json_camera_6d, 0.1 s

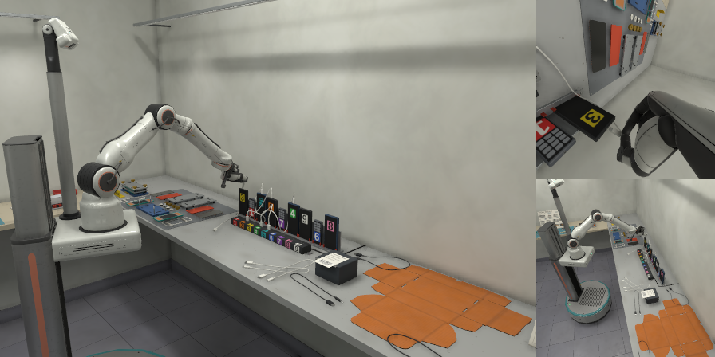R -129 13 2318, 72 29 63, -66 2 75, 0, tips 24 56 155, 26 74 157, 9 64 90, -15 61 80, -32 59 73. Base. Camera 1538, -1 -97 -24
{"arm": {"position": [-0.129, 0.013, 2.318], "rotation": [-0.207, 0.955, -0.211, -0.660, 0.023, 0.751], "gripper": 0.000, "thumb": [0.024, 0.056, 0.155], "index": [0.026, 0.074, 0.157], "middle": [0.009, 0.064, 0.090], "ring": [-0.015, 0.061, 0.080], "little": [-0.032, 0.059, 0.073]}, "base": [0.000, 0.000, 0.000]}

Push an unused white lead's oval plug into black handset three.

{"arm": {"position": [-0.127, 0.015, 2.322], "rotation": [-0.199, 0.959, -0.203, -0.664, 0.021, 0.747], "gripper": 0.000, "thumb": [0.024, 0.062, 0.152], "index": [0.027, 0.069, 0.154], "middle": [0.009, 0.063, 0.089], "ring": [-0.014, 0.061, 0.079], "little": [-0.031, 0.059, 0.072]}, "base": [0.000, 0.000, 0.000]}
